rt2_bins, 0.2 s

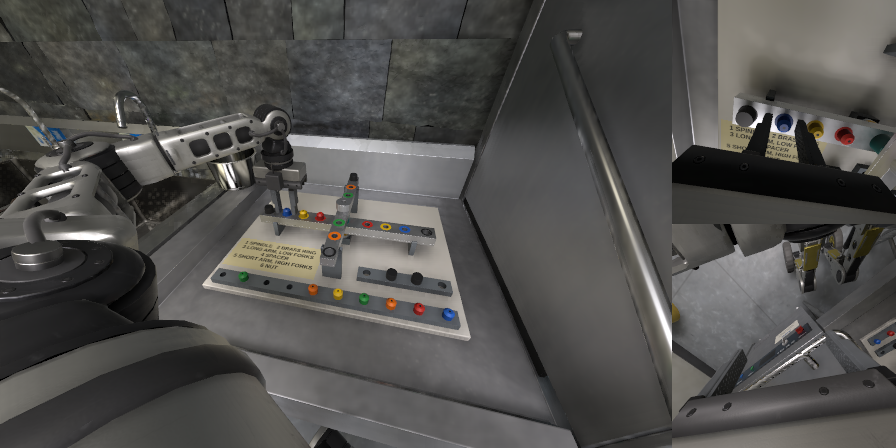R 210 -280 297, 0 0 -100, 0 100 0, 110. L 392 463 89, 0 -1 -100, 47 -88 0, 32. Base. Head 40 38. Camera 106 56 415, 60 51 -62, 64 -77 0

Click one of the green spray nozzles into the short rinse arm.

0 128 128 128 128 128 128 0 126 127 137 128 128 128 180 128 128 128 128 128
